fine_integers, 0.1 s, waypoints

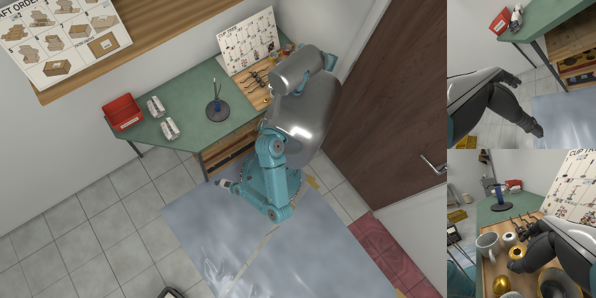R 206 -420 846, -18 68 -71, 96 26 1, 32, tips 15 14 124, 15 79 126, 6 43 74. L 189 360 800, 0 0 -100, -100 0 0, 96, tips 15 12 123, 21 -106 124, 4 -106 125. Base. Camera -52 740 2586, 19 -31 -93, -89 -46 -3
20621,-41951,84618,-14852,-19477,-6207,3221,1493,1410,12428,1469,7913,12558,639,4349,7386,18901,35972,80038,22218,-22201,-29,9600,1517,1196,12310,2121,-10566,12424,409,-10620,12529,0,0,0

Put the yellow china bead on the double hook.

20582,-41931,83464,-14886,-19418,-6068,3245,1504,1432,12430,1470,7881,12560,640,4350,7397,18891,35967,80063,22217,-22203,-27,9600,1515,1193,12311,2122,-10561,12426,409,-10614,12531,-73,30,-2
